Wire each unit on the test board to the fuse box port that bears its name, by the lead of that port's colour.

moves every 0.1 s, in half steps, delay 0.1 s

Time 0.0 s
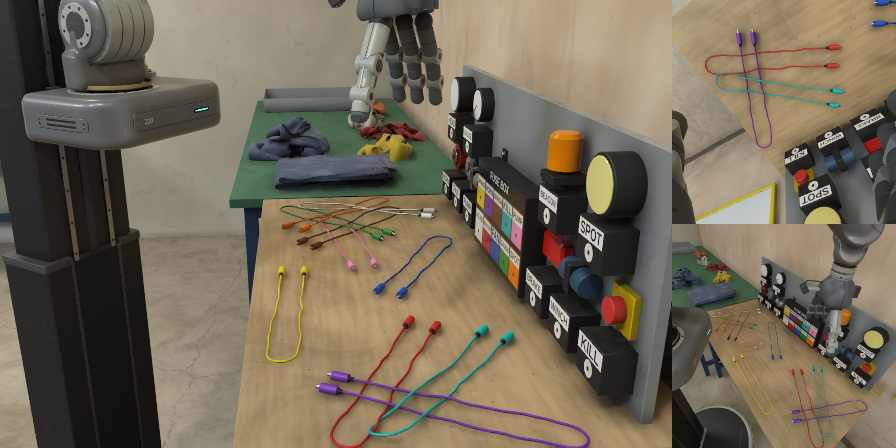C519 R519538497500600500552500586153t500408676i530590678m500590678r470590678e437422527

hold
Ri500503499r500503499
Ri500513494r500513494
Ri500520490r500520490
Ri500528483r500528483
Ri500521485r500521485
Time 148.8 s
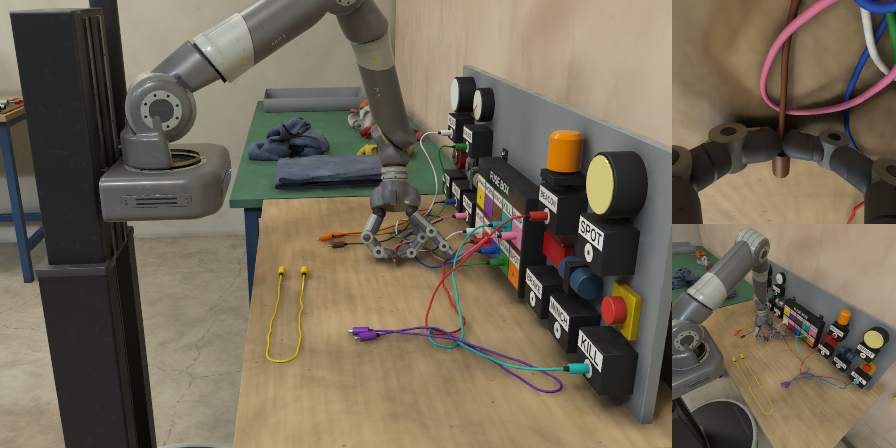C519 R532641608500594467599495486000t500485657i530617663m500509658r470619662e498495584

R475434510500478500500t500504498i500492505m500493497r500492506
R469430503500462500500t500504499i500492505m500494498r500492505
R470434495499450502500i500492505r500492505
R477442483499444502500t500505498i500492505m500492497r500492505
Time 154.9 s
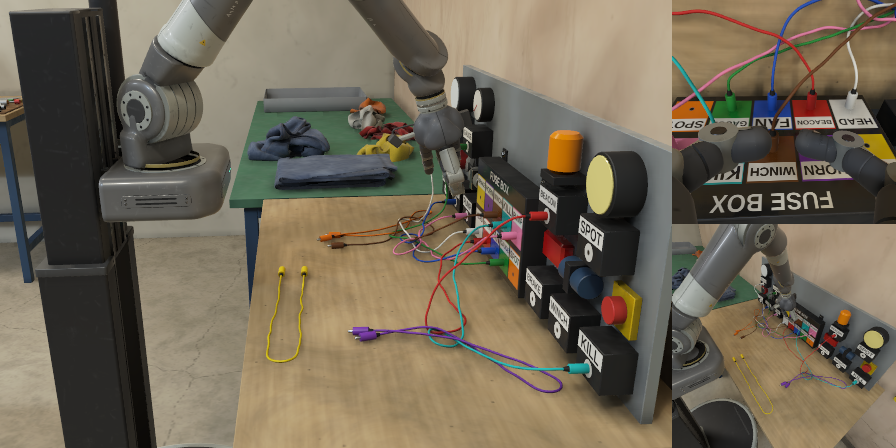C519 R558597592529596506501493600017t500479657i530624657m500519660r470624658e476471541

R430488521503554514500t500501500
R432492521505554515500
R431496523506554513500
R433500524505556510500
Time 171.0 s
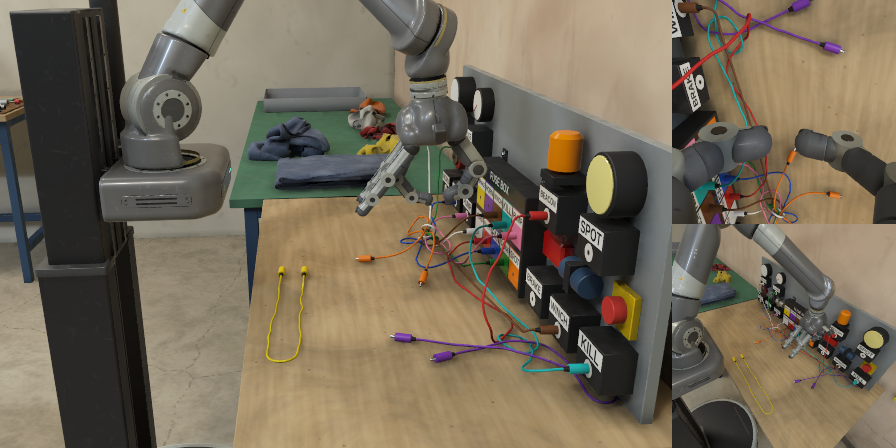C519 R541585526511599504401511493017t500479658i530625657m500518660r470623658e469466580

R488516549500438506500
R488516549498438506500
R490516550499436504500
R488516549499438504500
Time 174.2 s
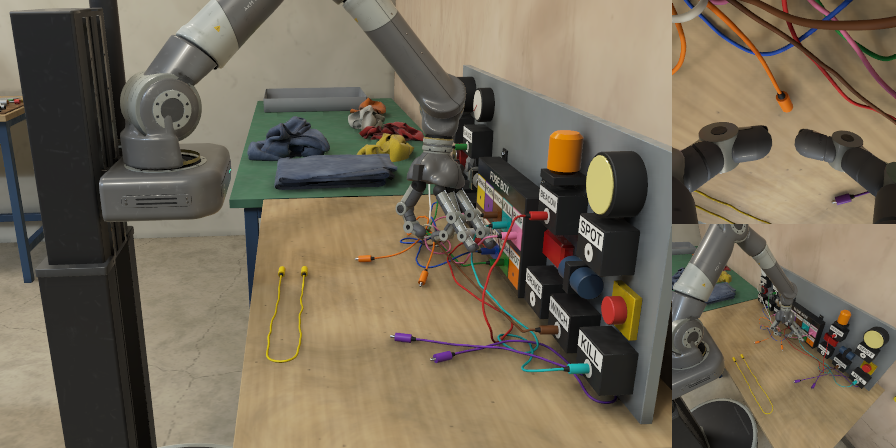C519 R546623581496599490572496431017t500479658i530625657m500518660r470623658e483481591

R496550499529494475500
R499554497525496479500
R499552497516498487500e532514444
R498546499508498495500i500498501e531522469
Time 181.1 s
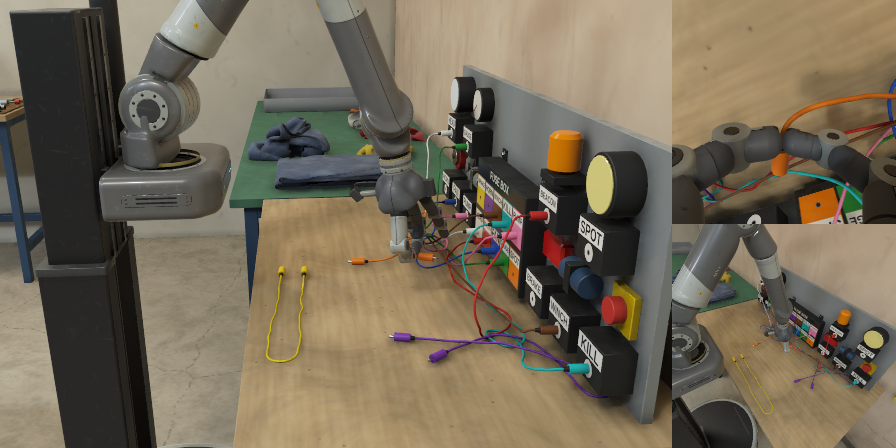C519 R540625560523597502529491595000t500487658i530609669m500508660r470609669e479471551

R556532483501448485500i500496502r500496502
R558532483503450486500t500508495i500495503m500487492r500496502
R559530486502460488500
R559526490503476493500t500509494i500496502m500486491r500496502
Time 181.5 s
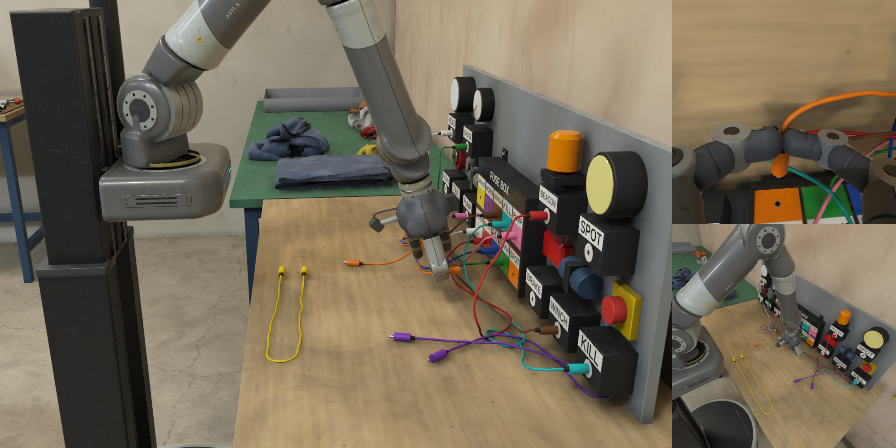C519 R551631557529595511494490599000t500487658i530605671m500508660r470604672e485479537

R553520496501488496500i500496502m500485490r500496502
R544514497t500510494i500495502m500484490r500496502
R528508500i500496502r500496502
Ri500496502r500496502
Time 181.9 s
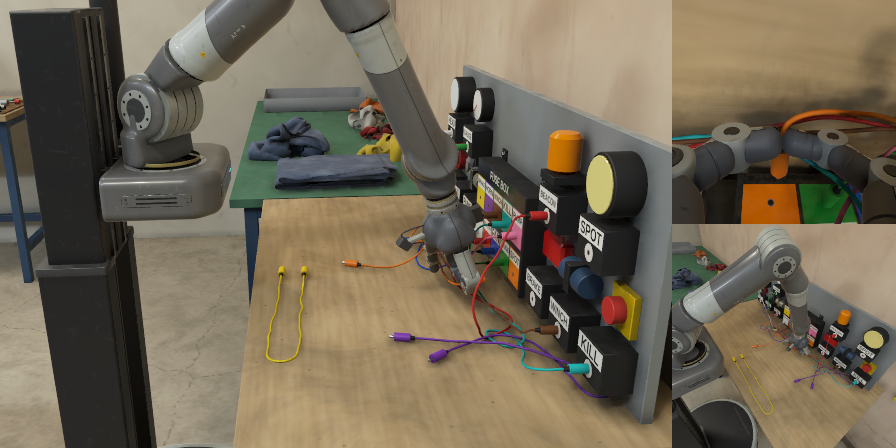C519 R563636556530594516481490598000t500487658i530599674m500508660r470600674e491489527

hold
R499500497501500498500
R501500498i500498501r500498501
hold
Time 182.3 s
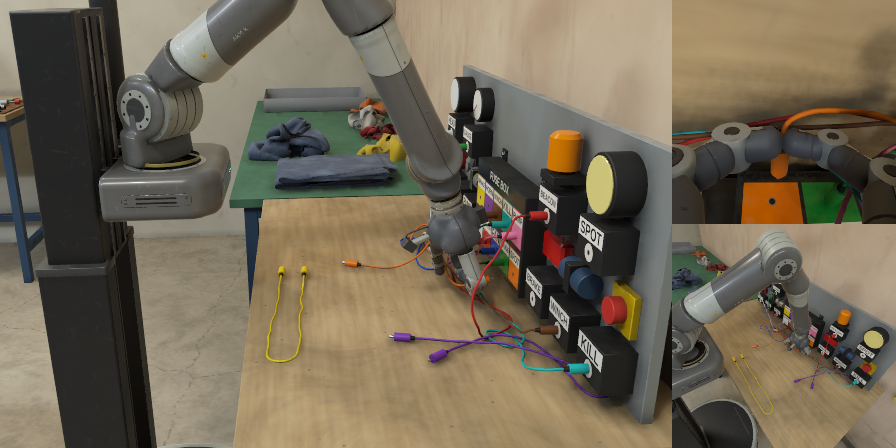C519 R563637556531594516481489598000t500487658i530597675m500508660r470597675e491489527

hold
R508500501499498497500
R517500500496496494500
R526500499497496492500
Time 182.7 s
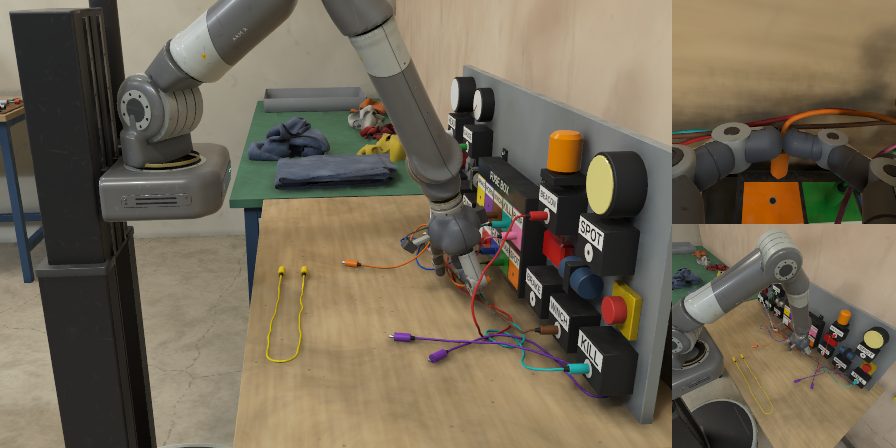C519 R564637556532593516480490597000t500487658i530595676m500508660r470596676e491489527

R532498499497496492500
R532500499497498492500
R528500500
R522498504
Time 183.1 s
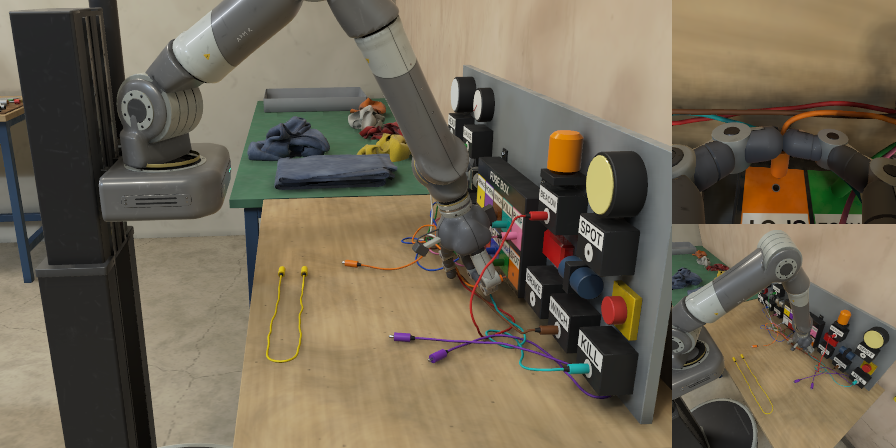C519 R571637556537592514477494597000t500487658i530595676m500508660r470596676e494491531

R517496500500500500500
R514494503
R513488505
R514482508t500508496i500501500m500487493r500501500
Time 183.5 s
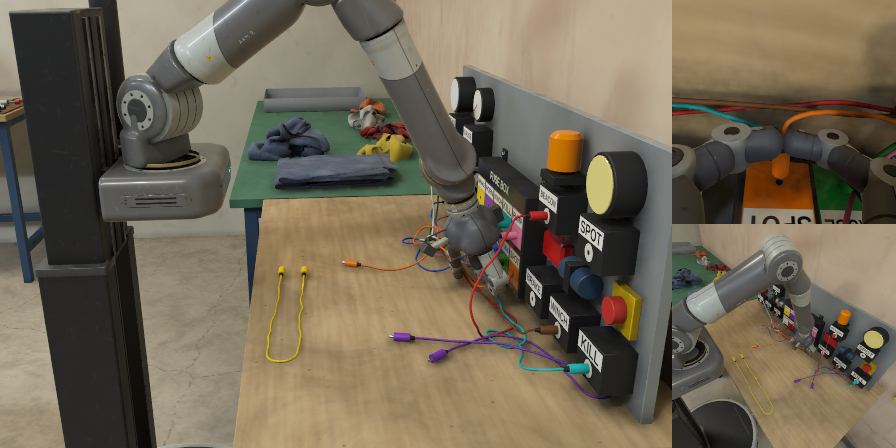C519 R574637556536592514476494597000t500487658i530595676m500508660r470595676e494492531

R514482509t500508495i500503499m500487492r500503499
R517480511
R522480510t500509494m500485491r500502498
R525484507
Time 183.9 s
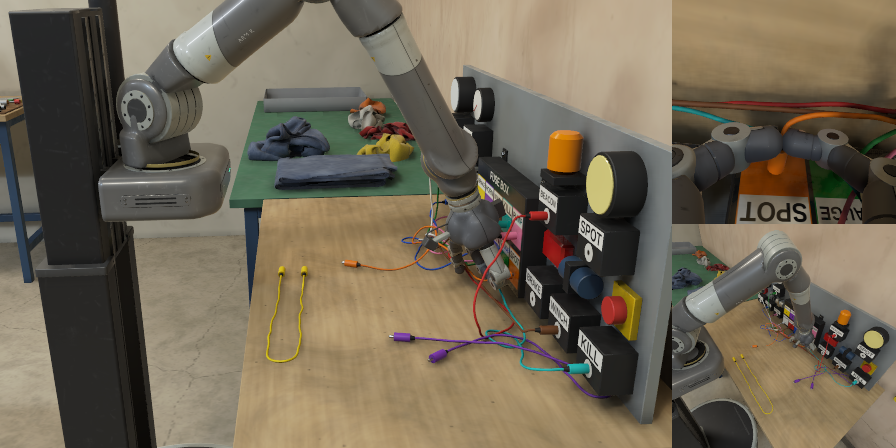C519 R574634558536592514477495597000t500487659i530597676m500508660r470597676e493490532

R526490505t500511493i500501499m500484491r500500499
R530492505i500499500m500484490r500500501
R536492507
Ri500499500m500483490r500498501
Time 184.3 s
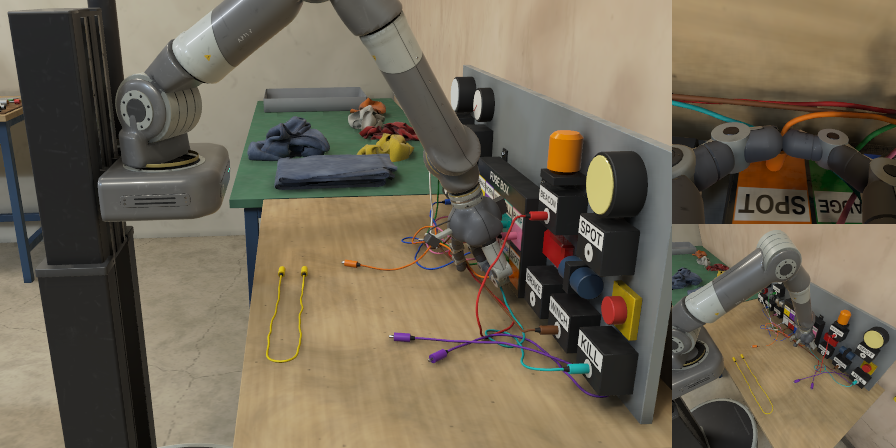C519 R575633558536592514477495597000t500487658i530596676m500508660r470597675e494491531

hold
R528490506
R519490507
R511492506
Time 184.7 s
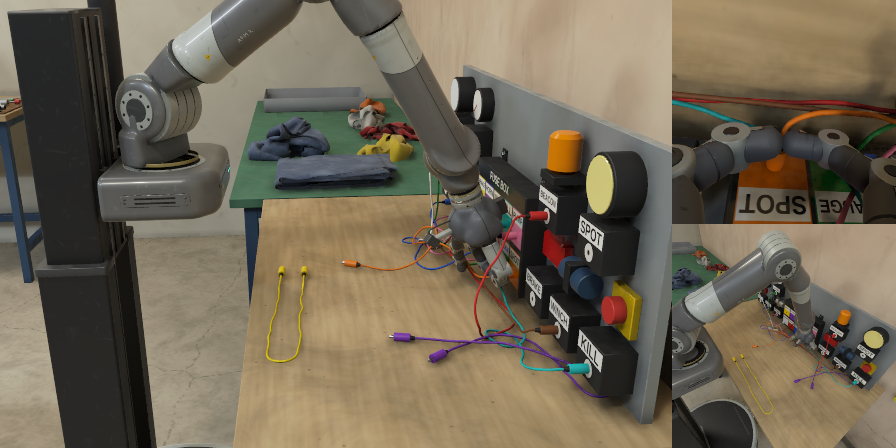C519 R575633558536592514477495597000t500487658i530595676m500508660r470594677e494490532

R502492505
R502492505
hold
hold
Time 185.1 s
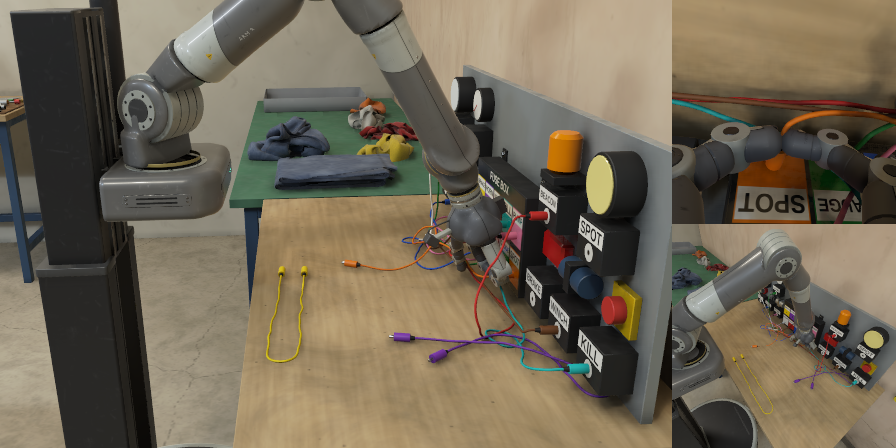C519 R575633558536592514477495597000t500486659i530595676m500508660r470594677e493490532

Rt500510493i500503499m500486491r500504498
R500492504t500503496i500513494m500496496r500514493
R499490504t500495499i500522487m500507499r500524486
R497484503t500493500i500522486m500511501r500519489
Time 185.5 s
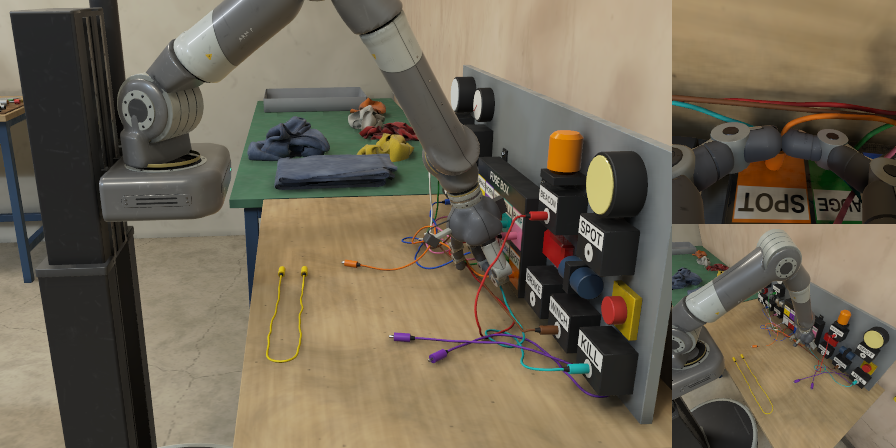C519 R575633558536592514477495597000t500485658i530605671m500509659r470604672e493490532

R492470503t500493500i500519486m500511502r500515489
R486452503i500517486m500507501r500513490
R473432505499498497500t500498499i500513488m500502500r500513489
R462416505493498495500i500509491r500519483
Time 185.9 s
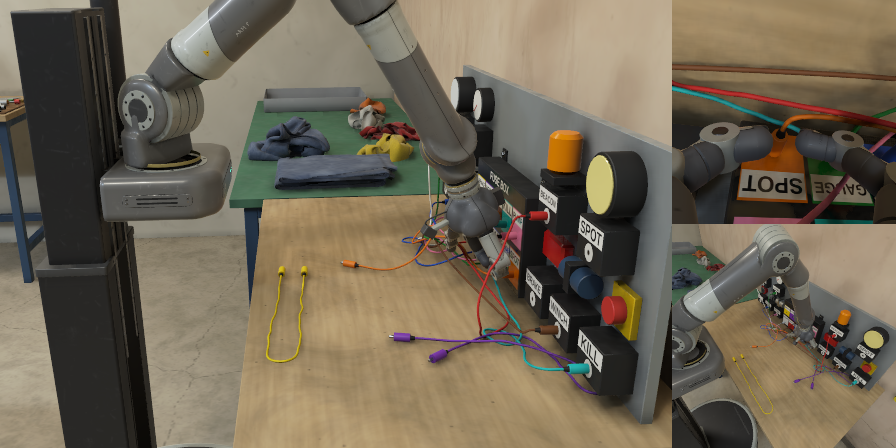C519 R572625558537592513476496597017t500479658i530628654m500519660r470620661e487483533

R454414502482500496500i500502498e434420567
R451418501472500496500i500496504r500506494e430422595
R445422503472492494500t500500501i500494506r500502498e421432573
R439432503479482494500r500496504e418446535
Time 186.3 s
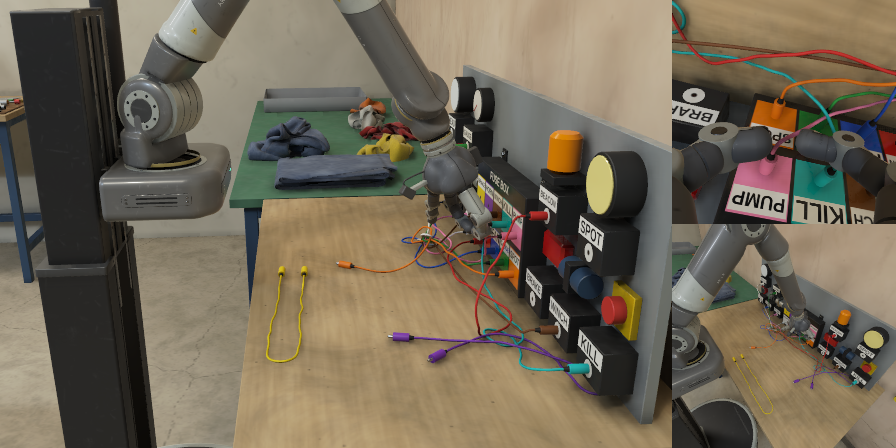C519 R562606558542591498474514595017t500479657i530628654m500519660r470630652e472466549

R443456504490474498500r500495505e434464501
R454484508499472504500e457484471
R460498510502474505500i500499501e473494453
R460500510503474503500e476498446
